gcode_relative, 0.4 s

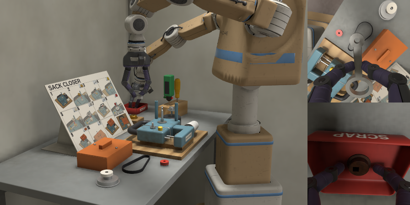R 427 -638 6, 22 -12 -97, 48 88 0, 48, tips 0 -33 146, 0 32 147. L 429 127 243, 0 0 -100, 98 21 0, 6, tips 0 11 145, 0 -12 146. Base. Camera 467 1415 512, -7 -97 -23, -100 8 0

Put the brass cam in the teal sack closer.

T1 G91 G1 X-0.9 Y7.8 Z65.2 A0.0 B0.0 C0.0 S50.3
T1 M100 (index) 0.0 -1.2 -0.1
T2 G91 G1 X0.0 Y-0.3 Z0.0 A0.0 B0.0 C0.0 S0.0
